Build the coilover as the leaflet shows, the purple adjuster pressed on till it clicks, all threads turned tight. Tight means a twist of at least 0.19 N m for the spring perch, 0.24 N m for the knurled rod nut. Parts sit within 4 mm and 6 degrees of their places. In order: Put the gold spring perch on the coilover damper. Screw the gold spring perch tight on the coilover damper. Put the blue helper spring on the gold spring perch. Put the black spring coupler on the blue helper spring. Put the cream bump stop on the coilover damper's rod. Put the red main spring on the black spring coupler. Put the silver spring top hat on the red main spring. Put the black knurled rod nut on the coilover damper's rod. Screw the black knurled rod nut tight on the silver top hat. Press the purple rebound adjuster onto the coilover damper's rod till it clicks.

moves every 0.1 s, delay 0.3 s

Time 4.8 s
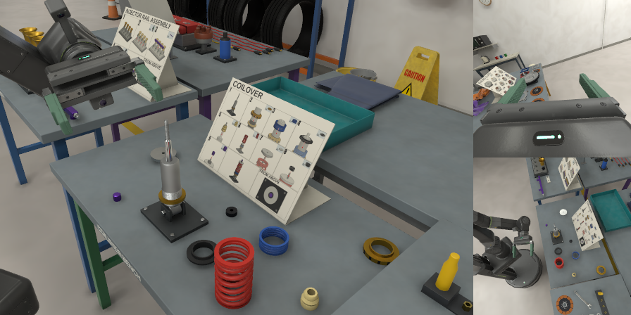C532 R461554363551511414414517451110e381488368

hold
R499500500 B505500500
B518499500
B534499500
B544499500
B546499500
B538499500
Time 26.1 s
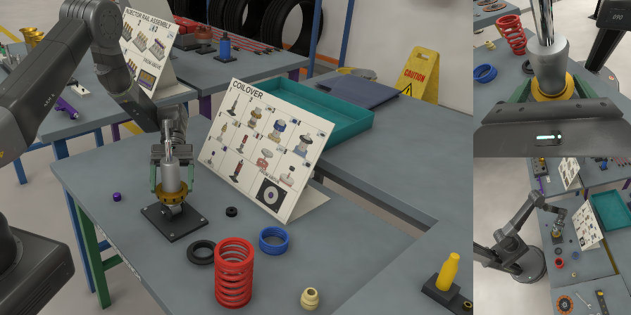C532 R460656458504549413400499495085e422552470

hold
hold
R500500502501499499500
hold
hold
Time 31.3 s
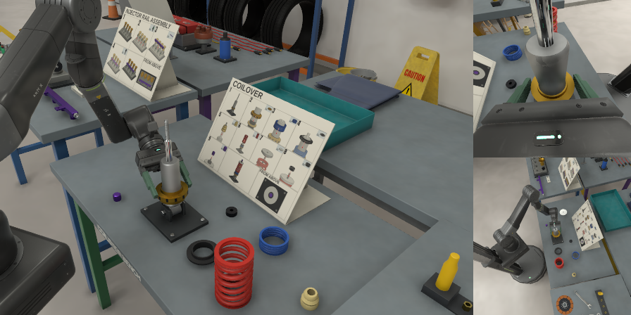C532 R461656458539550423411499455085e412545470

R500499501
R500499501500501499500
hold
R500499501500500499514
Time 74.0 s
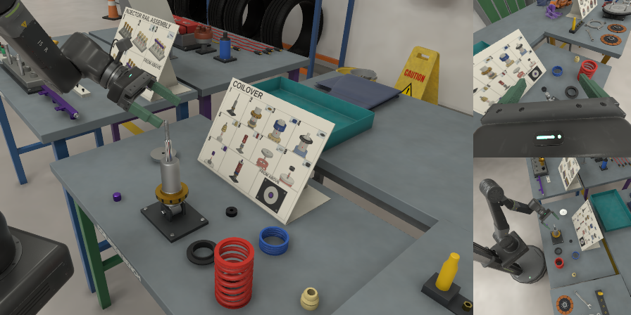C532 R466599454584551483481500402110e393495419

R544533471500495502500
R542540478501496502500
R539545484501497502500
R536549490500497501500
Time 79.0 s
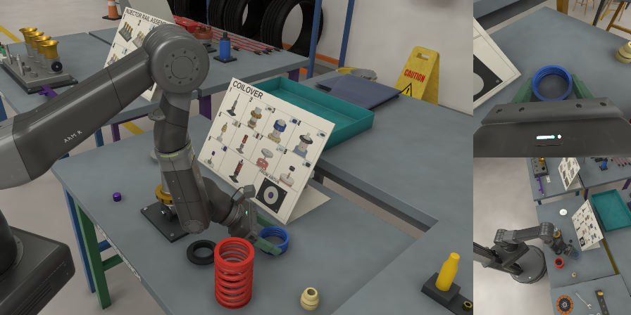C532 R529677436582557498498500400074e472554418

R474448497500499499500
R473449497
R473449497
R472449498500500500500
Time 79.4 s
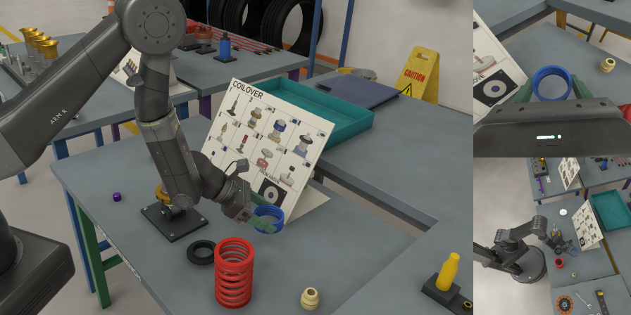C532 R524659435582558499499500400074e462534415

R470449499
R469451501500499500500
R467453506
R464456510500499500500
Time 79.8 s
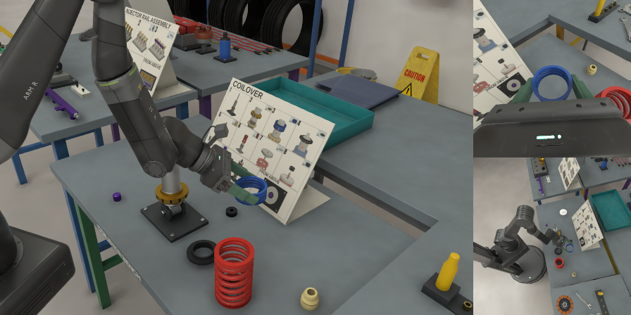C532 R511634434582557500500500400074e444514411

R461461515500498499500
R459465520500498499500
R458471525500498500500
R456477529500497500500
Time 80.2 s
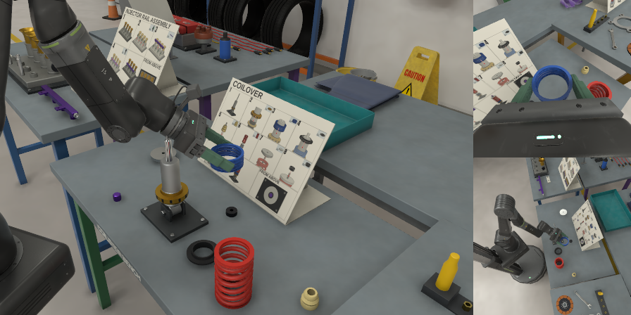C532 R496613437582558501501500400074e421498406

R456483532500497500500
R458488533500498500500
R466493529500498500500
R476497522
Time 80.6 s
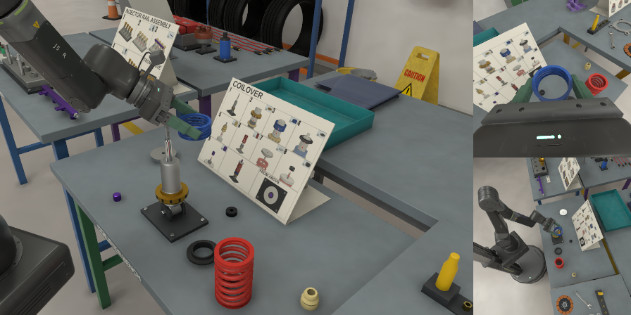C532 R478601447582557504505500400074e401492404

R488499511500499500500
R497499503
hold
hold
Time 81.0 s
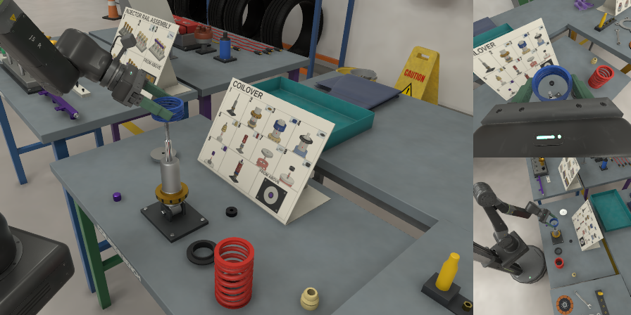C532 R463597460582557506508500400074e392491407

hold
hold
hold
R500500499
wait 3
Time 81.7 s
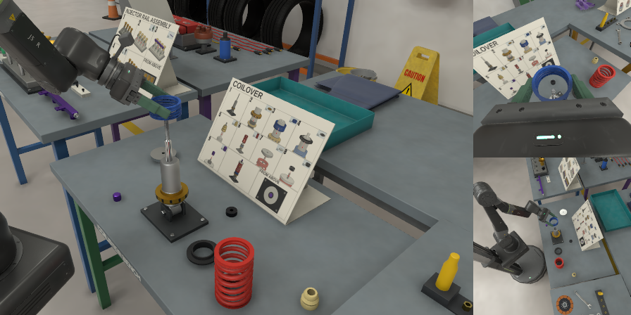C532 R462597461582557507509500400074e392491407

R500521500
R500543500
R500551501
R499550500
R499549499
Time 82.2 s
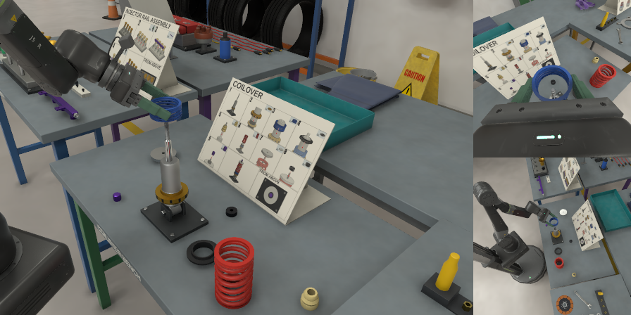C532 R462601460582557507508500400074e394492411

R500549499
R499550499
R499549499
R499542500
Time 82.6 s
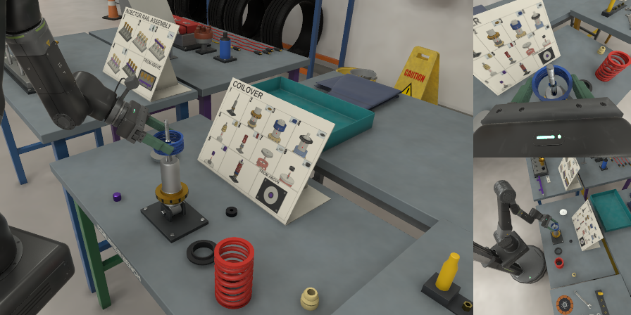C532 R462624461582557507508500400074e407504431

R499534500
R499524499
R499515499
R500507499
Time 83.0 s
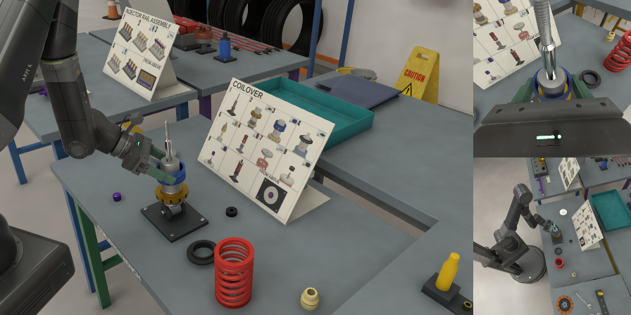C532 R462645461582557507508500400074e420521448

hold
R499499499
hold
hold
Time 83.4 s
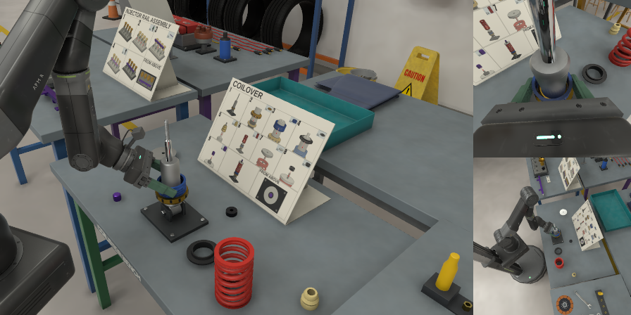C532 R462653461582557507509500400074e424529454

hold
R500499499500500500526
hold
hold
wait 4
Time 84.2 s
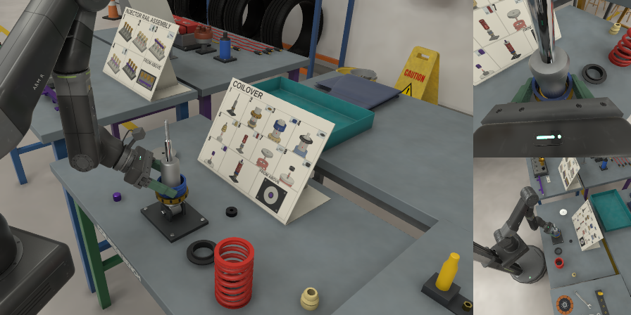C532 R462653461582557507509500400074e424529453

hold
hold
hold
R478495493501492500508
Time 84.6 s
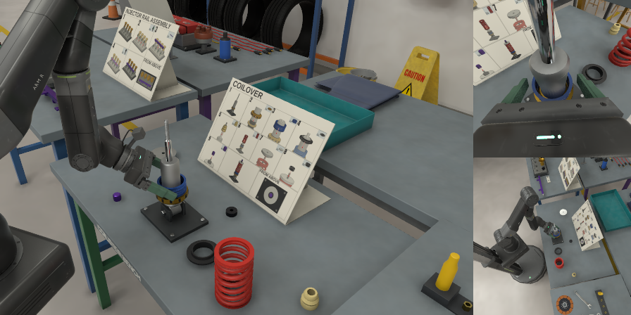C532 R462653461582557507509500400100e424529453

R459492484501486500500
R458496471500488500500
R468504461499493501500
R486512452500500501500
R504519447500507501500
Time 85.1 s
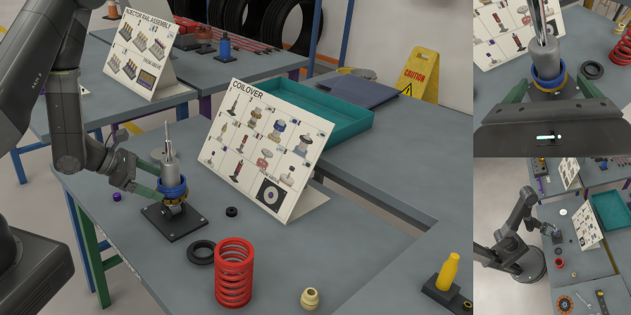C532 R451651456580557517521500402100e423528453

R525523453500511502500
R540523465500512502500
R549522477500511502500
R551520487500510501500
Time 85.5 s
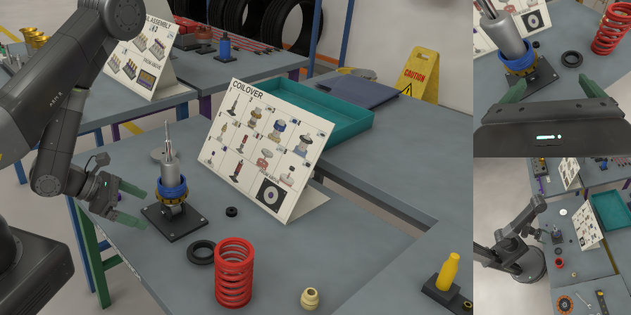C532 R448657436579559514518500402108e438543455

R543515493499508501500
R530510497499505501500
R515504499
R504500500
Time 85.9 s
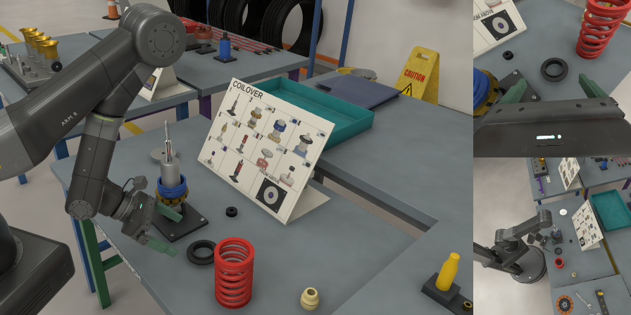C532 R470667427579561502502500400108e460549435

hold
hold
hold
hold
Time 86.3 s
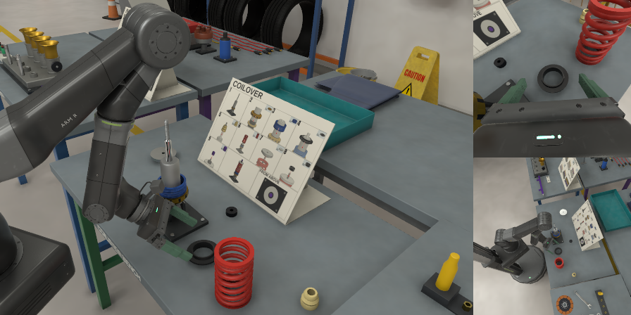C532 R476669426579561499499500400108e463548430

hold
hold
R498499500
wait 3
R507506499
R515513498
R517516498
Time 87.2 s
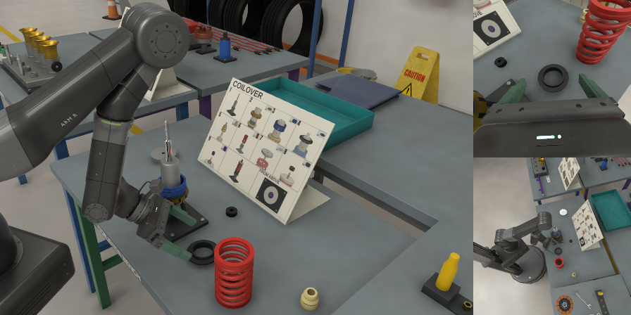C532 R475668427579561499499500400108e463548431

R515515499
R510513499
R505510500
R501506500
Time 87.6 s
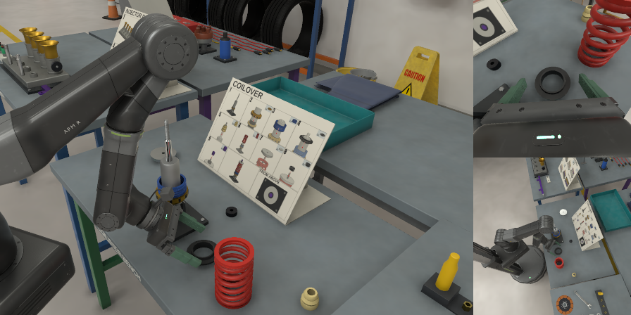C532 R481673426579561499499500400108e467552428

R500501500
hold
hold
R499499499501500500460
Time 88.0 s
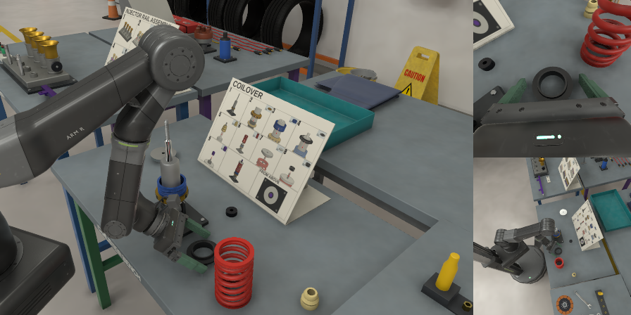C532 R484678426579561499499500400108e469556426

R499499499501500500460
R499499500500500500460
hold
R499499500500500500460
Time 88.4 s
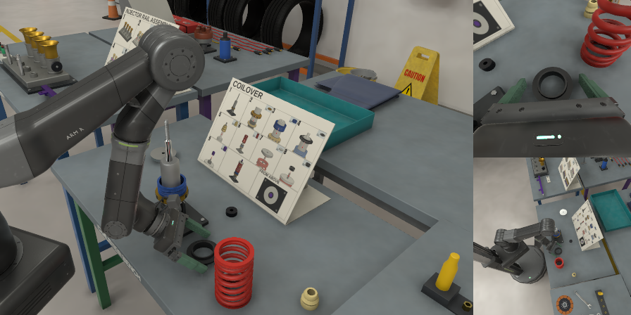C532 R484678426579561499499501400108e470556426

R499500499500500500460
R499500499500501500490
R499499499500501500490
R499499500500500500490
